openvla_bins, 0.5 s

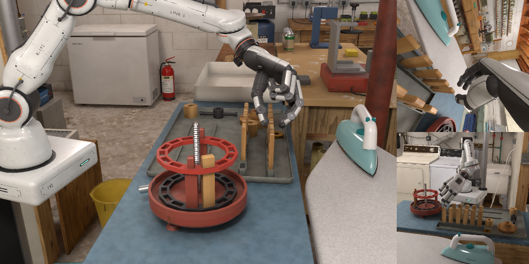R 196 -33 1045, -11 96 -25, 98 6 -20, 24, tips 21 44 177, 34 89 178, 9 89 178, -14 57 94, -30 55 85. Base. Camera 538, -2 -93 -38

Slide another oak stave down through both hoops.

128 131 129 128 128 128 44 128 128 128 128 128 128 128 128 128 128 128 128 128 128 128 128 128 128
